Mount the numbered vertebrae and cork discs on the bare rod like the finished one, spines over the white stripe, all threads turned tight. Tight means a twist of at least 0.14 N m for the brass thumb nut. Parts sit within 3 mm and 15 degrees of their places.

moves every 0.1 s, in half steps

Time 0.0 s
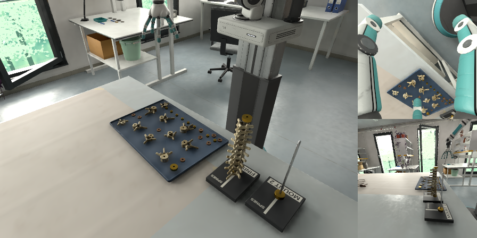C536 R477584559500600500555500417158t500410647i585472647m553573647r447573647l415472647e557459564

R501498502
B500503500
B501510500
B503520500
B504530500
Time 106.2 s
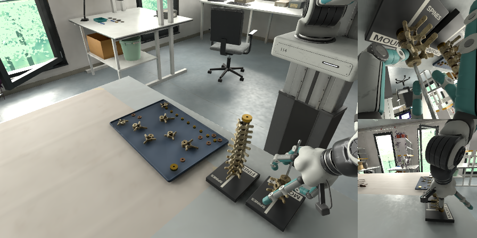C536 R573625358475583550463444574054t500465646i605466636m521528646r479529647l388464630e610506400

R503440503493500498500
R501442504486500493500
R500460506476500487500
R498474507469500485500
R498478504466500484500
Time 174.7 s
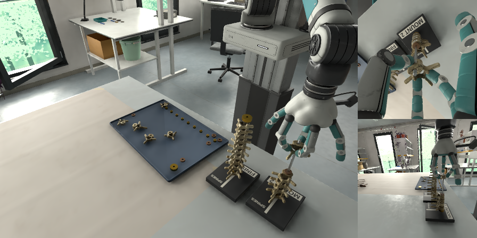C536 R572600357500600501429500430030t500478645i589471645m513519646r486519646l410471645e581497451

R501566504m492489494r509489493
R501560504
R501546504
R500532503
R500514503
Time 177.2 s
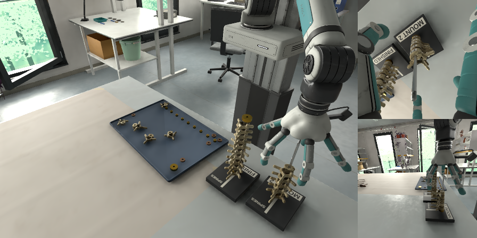C536 R572606357500600500429500430137t500424647i610464632m545562647r455562647l387463629e581501449

R500434503t500505500m494491500r506491500
R501426504t500505500m493491500r507491500
R501420504t500505500m493491500r507491500
R494420508t500507500m493491500r507491500
R485426513t500507500m493491500r507491500
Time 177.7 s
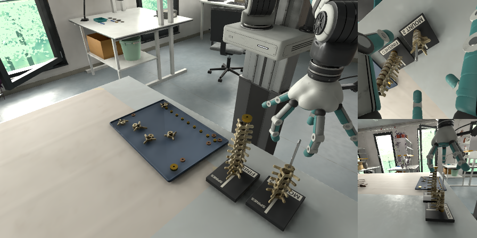C536 R571588357500600500429500430113t500432647i610464632m537551647r463551647l387463629e582492454

R465448524t500508500m493491500r507491500
R444476536500498500500t500508500m493490500r507490500
R432494544t500508500m493490500r507490500
R431498545500498500500t500508500m493490496r507490496
R432498547t500509500m493490492r507490492
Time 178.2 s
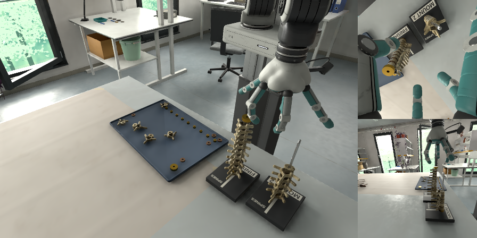C536 R557582366500600500430500429082t500444647i610464632m527537646r473537646l387463629e576485461

R432498547500498500500t500510500m493491489r507491489
R432498544t500511498m494491489r506491489
R432498544500498500500t500511495m494492493r506492493
R432498547t500511491m494491496r506491496
R431498545501498502500t500511489m494492499r506492499
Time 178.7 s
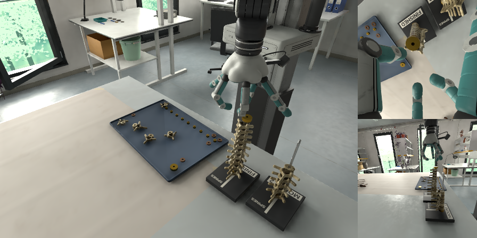C536 R538582377501600500431500428049t500460642i610464632m517523633r483523633l387463629e569480467

R432496544t500510490m497495499r503495499
R432498544500498500500t500510495m497496500r503496500
R432498544t500509498m498497500r502497500
R431498545498498501500t500507500
R432498547t500506500
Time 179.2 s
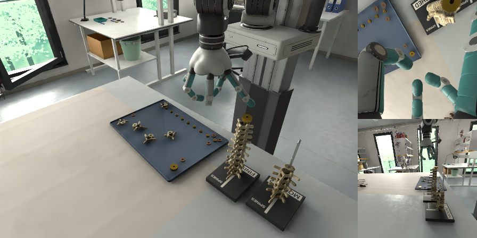C536 R519582389500600500432500426028t500475633i610464632m512517633r488517633l387463629e561478472

R434500545501498502500t500506500
R435510541t500502499i502499498m499498499r501498499l501500501
R440526540500498500500m499500500r500499500l501500500
R453546531t500501500i503499497r500500499
R471562522r500501500l499500499
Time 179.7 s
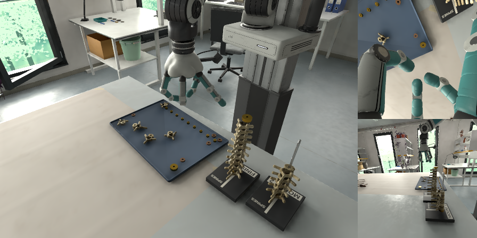C536 R501590399501600500434500425023t500479633i611464631m511516633r489515632l390464632e554480475

R489574512l498499498
R497578505l498499498
R501578504l496499496
R501578504
R503578503
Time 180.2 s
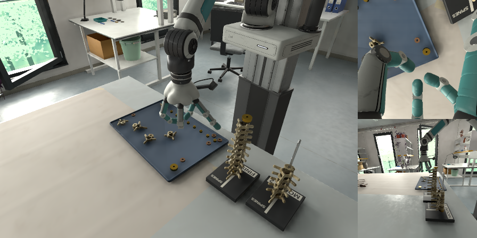C536 R500609400500600500434500425023t500480633i611464631m511516633r489516632l390464631e549489469

R503578503
R501576502
R500574503
R500566503
R501558504
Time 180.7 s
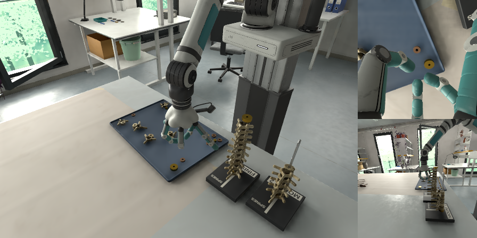C536 R500630400500600500434500425023t500480633i611464631m511516633r489516632l389464631e545500463

R501550504
R501544504
R501534502
R501524502
R500512503
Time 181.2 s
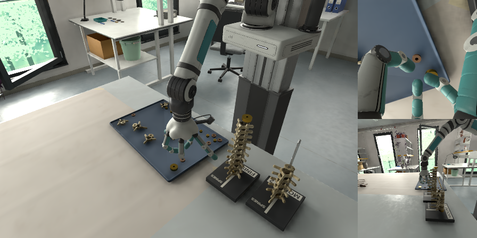C536 R501642400500600500434500425023t500480633i611464631m511516633r489516632l389464631e543508460

R501504504
hold
hold
R500516503500494500500
R501536504500492500500
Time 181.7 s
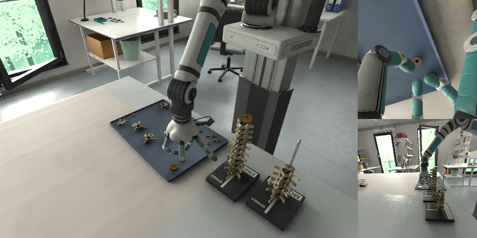C536 R501645400500600500436500423023t500480633i611464631m511516633r489516632l389464631e542509460

R501540504500492500500
R501530502
R501524502
R501522502
R501518504
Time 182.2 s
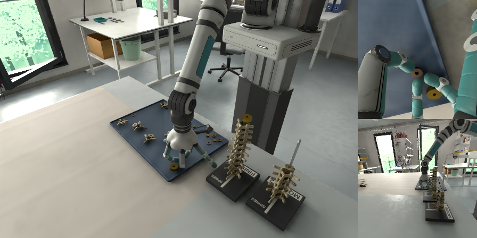C536 R501654400500600500438500422023t500480633i611464631m511516633r489516632l389464631e541516458

R501512504
R500506503m501500500
hold
Rt500503501i502499498m499498501r502498501l498499498
Rt500504501m498497501r502497501
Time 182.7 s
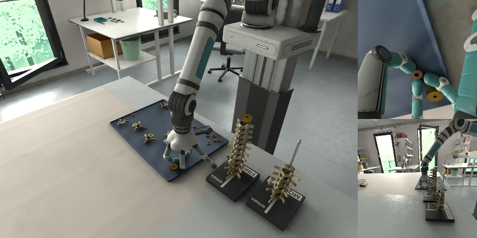C536 R500654400500600500438500422020t500483632i611464631m511514632r489515632l389464631e541517457

Rt500504501r502497501
Rt500504501m497497501r502496501
Rt500499500m500501500r500500501
Rt500501499i499500501m499499499r501499499l500500499
Rt500502498i497501503m499498498r501499498l502501502
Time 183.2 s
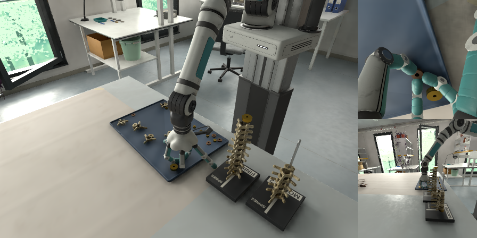C536 R500654400500600500438500422015t500485632i612463630m509512632r491512632l390464632e541517457

Ri495502505m498498499l504501503
Ri494502505l504501503
Rr501498499
R502500506i497501503l506502505
R502494506i496501503l506502505
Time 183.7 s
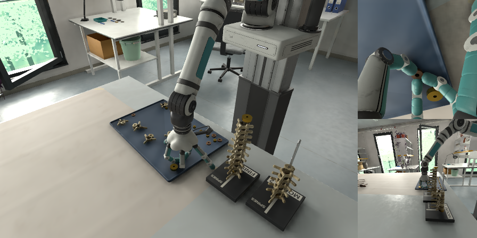C536 R500654400500600500438500422014t500486631i606466635m509512632r491512632l392465633e541517457

R502484506
R503474503r502499499l505501504
R501468502t500503499i498501502m499498499r502498499l504501503
R500468503t500503498i497501502m499497498l503501502
R500476503t500504498i496501503m498497498l503501502
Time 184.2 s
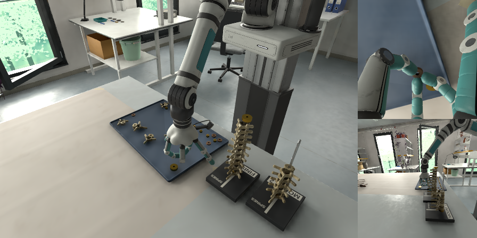C536 R500648400500600500438500422013t500486632i601467639m509512632r491512632l399467639e542512459

Ri498501502r503497498l504501502
R503496503i497501502l505502503
Ri500501500m498496497l505502503
Rl506502503
R500486503
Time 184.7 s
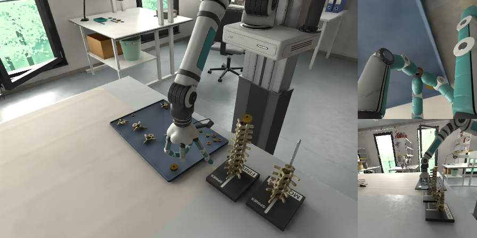C536 R501647400500600500438500422013t500486632i597469642m509512632r491512632l406470643e542511459

R500468503l504501502
R500448503l504501502
R501432502
R503418500
R506406500
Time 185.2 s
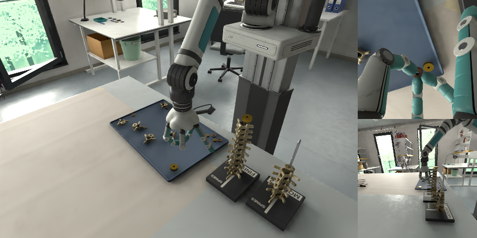C536 R501630400500600500438500422013t500486632i597469642m509512632r491512632l410471645e544501462

R507398499
R507394499
R507394499
R507394499
R513396494500498500500
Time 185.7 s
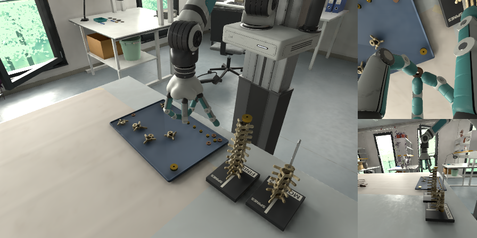C536 R503605399500600500438500422013t500486632i597469642m509512632r491512632l410471645e551486470

R524400488
R542418478
R565442466
R580468456502498499500
R589488451
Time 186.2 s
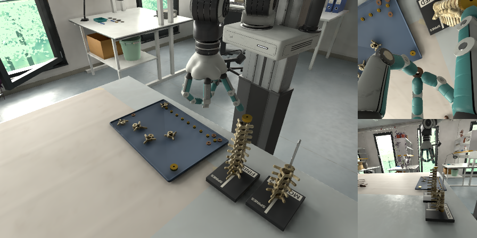C536 R519586389500600500439500421013t500486632i597469642m509512632r491512632l410471645e560479472

R589502451500498500500
R589504451
R589502451499498498500
R589502451499498498500
R591504450
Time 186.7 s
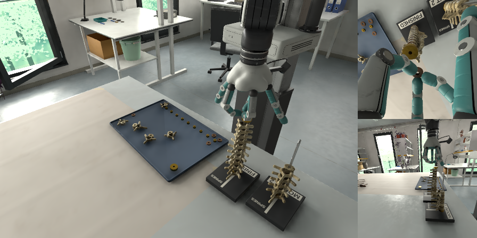C536 R543587375500600500440500420013t500486632i597469642m509512632r491512632l410471645e570482465

R591504450500498500500
R588502452
R583502456499498498500
R574502461
R561500467499498498500
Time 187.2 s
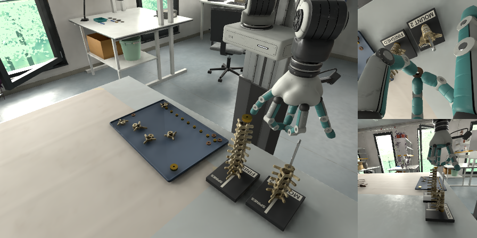C536 R566588362500600501441500419013t500486632i597469642m509512632r491512632l410471645e579488457

R549500474
R539500481
R524500491
R512498498
hold
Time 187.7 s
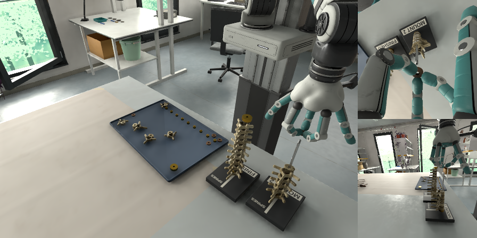C536 R573589358500600500442500419013t500486632i597469642m509512632r491512632l410471645e582492454

hold
hold
R501508504
R505518506498498501500
R505520506498488501500
R503514503500476500500
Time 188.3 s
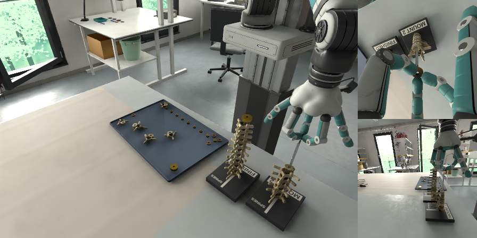C536 R573593358500600500447500415013t500486632i597469642m509512632r491512632l410471645e582493454

R500508503500456500500
R498504504500440500500
R500500506500432500500
R501502504500432500500
R501504504500436500500
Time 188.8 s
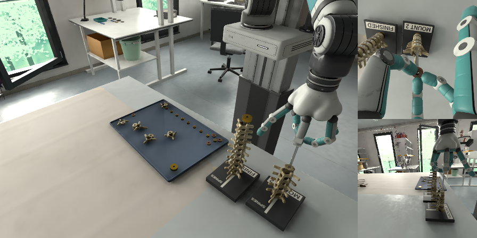C536 R573594358500600500495500400013t500486632i597469642m509512632r491512632l410471645e582494453

R501504504500444500500
R500502503500466500500
hold
hold
hold
R501522504
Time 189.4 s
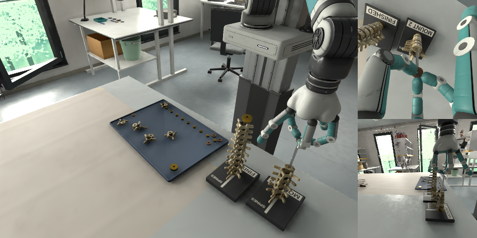C536 R573595358500600500522500402013t500486632i597469642m509512632r491512632l410471645e582494453

R501548504
R501570504
R503574503
R501564504
R501544504i502499498m499497498r502498498
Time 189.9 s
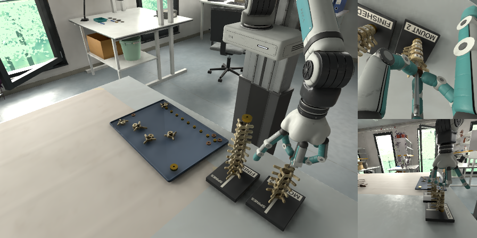C536 R573612358500600501522501402013t500486632i597469642m509512632r491512632l410471645e582502448

R501520504t500501499i501500499m500499499r501499499
Rt500499500i501500500m500501500r500501500
Rr499501500
Rt500498500m501501500
R500498503t500496500i506498496m502503500r498502500l493498497
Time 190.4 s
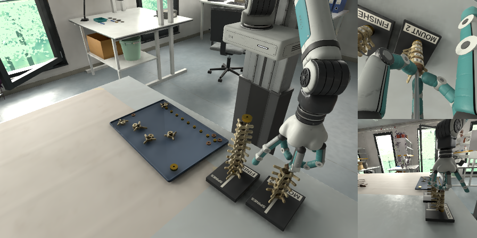C536 R573615358500600500522500402014t500485632i596470643m509512632r491513632l410471645e582503448

Rt500496500i510496493r498502500l487496492
Ri512496491l482494489
R500494503r499502500l485495489
R501482504t500496500i507497494m503504500r497504500l489496491
R501474504t500496500l493498494
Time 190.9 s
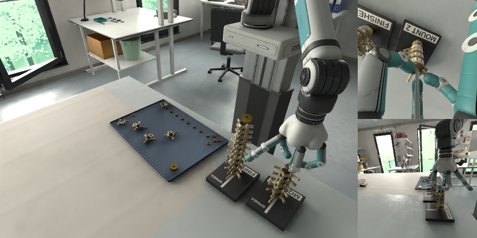C536 R573614358500600500522500402022t500481632i608465633m511515632r489516632l392465633e582502448

R503480503i504498496
R501492502m501502501
hold
Ri503499497
Rt500499501r500501501
Rt500492507m505506507r495507507
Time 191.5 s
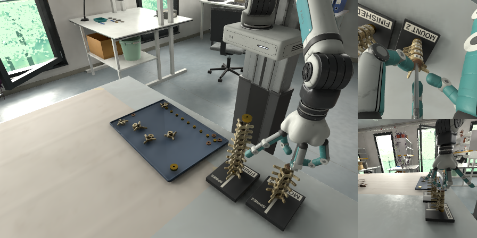C536 R573612358500600500522500402030t500477632i611464631m513519633r487518632l388464629e582502448

Rt500474515m517523516r483523516
Rt500451516m530541516r470541516
Rt500443508m531543509r469543509
Rt500458500m525535499r475535499
Rt500477496m514520496
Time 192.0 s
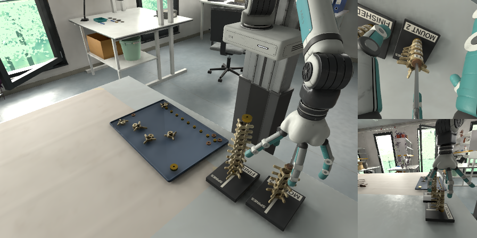C536 R573612358500600500522500402132t500424650i612464630m543559650r457559650l388464629e582502448

Rr493509497
hold
Rt500498500
Rt500499500
R501494504t500505500i501500499m499499500r501498500
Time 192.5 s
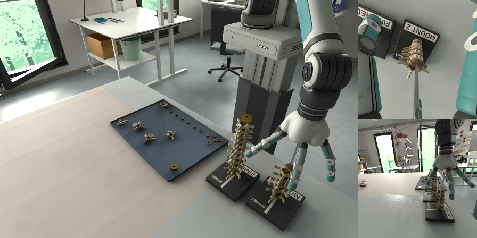C536 R573612358500600500522500402158t500409647i612464630m553573647r447573646l388464629e582502448

R501476504t500510500m497496500r503495500
R501454504t500512500m495493500r505493500
R501432504t500510500m494492500r506492500
R500418503t500508500m494491500r506492500
R498404504t500506500m494491500r507491500
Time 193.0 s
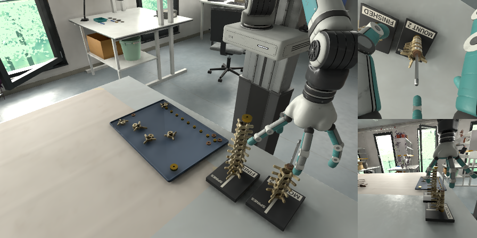C536 R573599358500600500522500402139t500424647i611464631m546563647r454563647l388464629e582495452

R491402511500498500500t500504500m494492500r507491500
R462430532500490500500t500504500m494492500r507491500
R433468557500482500500t500505500m494492500r507491500
R416490568500478500500t500507500m494491500r507491500
R413496571500476500500t500508500m494491500r507491500
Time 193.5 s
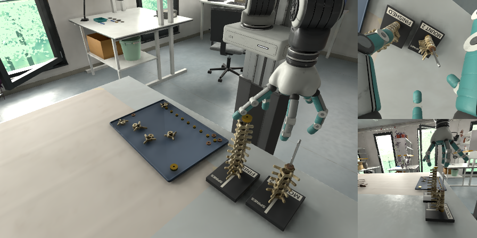C536 R560584368500600500533499405113t500432647i611464631m537551647r464550647l388464629e577483462

R413498571500476500500t500508500m494491500r507491500
R415498569501476502500t500508500m493491500r507490500
R415498569501478502500t500508500m493491500r507490500
R415500569500478500500t500508500m493490500r507490500
R413502571500478500500t500508500m493490500r507490500
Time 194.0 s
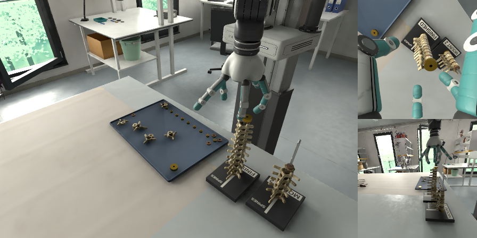C536 R537585386501600500553499415083t500444647i611464631m528539647r474537647l388464629e569476472

R415504569501476502500t500509500m494491500r503495500
R418518567501478502500t500511500m496495500r503496500
R421532564500480500500t500511500m497497500
R422546563500480500500t500511500
R424552562500480503500t500506498i501499499m496494498r504495498l501500501
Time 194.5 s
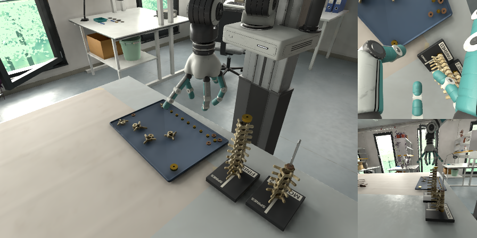C536 R516590402501600500568499426062t500458647i611464631m522530647r478530647l388464629e559475478

R425554560500480503500t500502500i502499498m500499500r500499500l500500499
R428552561500480500500t500501500
R427552562500480500500t500502500m502502500l499500499
R425554560501480502500t500502500m501501500
R425554560500480503500l500500501
